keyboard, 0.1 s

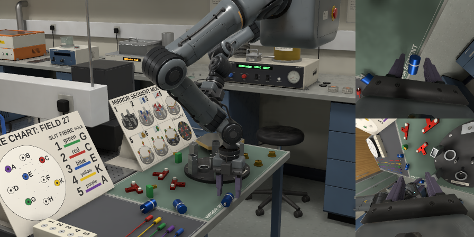R 81 467 1641, -34 77 -55, 40 64 65, 53. L 153 661 1431, 0 100 -1, 94 0 -35, 50. Base. Camera 695, -1 27 96, 100 2 0

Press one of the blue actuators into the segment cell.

R> a11 f2 s12 x5 L> f6 x40
